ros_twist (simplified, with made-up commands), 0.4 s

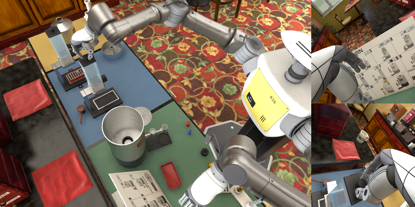R 815 -366 382, 1 0 -100, 89 -46 1, 7, tips 16 36 134, 17 69 135, 7 49 68, -11 46 60. L 562 278 334, 0 0 -100, -89 -45 0, 72, tips 11 -7 134, 25 -95 135, 7 -95 135, -11 -43 71. Base. Camera 715 363 1076, -15 -51 -85, -96 28 0

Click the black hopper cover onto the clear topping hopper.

right_twist: {linear: {x: -0.001, y: -0.001, z: -0.018}, angular: {x: 0.00, y: 0.00, z: 0.00}}
right_gripper: {position: 0.000}
right_thumb: {thumb_x: 0.000, thumb_y: 0.000, thumb_z: 0.000}
right_index: {index_x: 0.000, index_y: 0.000, index_z: 0.000}
right_middle: {middle_x: 0.000, middle_y: 0.000, middle_z: 0.000}
right_ring: {ring_x: 0.000, ring_y: 0.000, ring_z: 0.000}
left_twist: {linear: {x: -0.001, y: 0.000, z: 0.001}, angular: {x: 0.00, y: 0.00, z: 0.00}}
left_gripper: {position: 0.072}
left_thumb: {thumb_x: 0.000, thumb_y: 0.000, thumb_z: 0.000}
left_index: {index_x: 0.000, index_y: 0.000, index_z: 0.000}
left_middle: {middle_x: 0.000, middle_y: 0.000, middle_z: 0.000}
left_ring: {ring_x: 0.000, ring_y: 0.000, ring_z: 0.000}
cmd_vel: {linear: {x: 0.000, y: 0.000}, angular: {z: 0.000}}
